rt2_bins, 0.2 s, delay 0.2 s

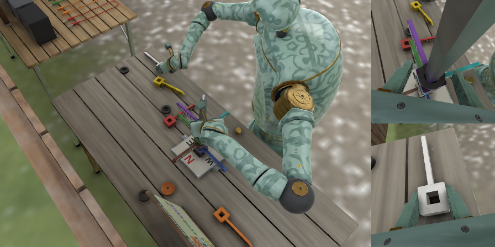R 581 -317 730, 50 -55 -67, -74 -67 0, 44. L 397 191 935, 12 -74 -67, -99 -16 0, 68. Base. Camera 457 874 1871, 0 -58 -81, -100 1 -1

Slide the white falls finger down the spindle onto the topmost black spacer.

0 129 131 152 126 124 133 177 125 144 141 128 128 128 97 128 128 128
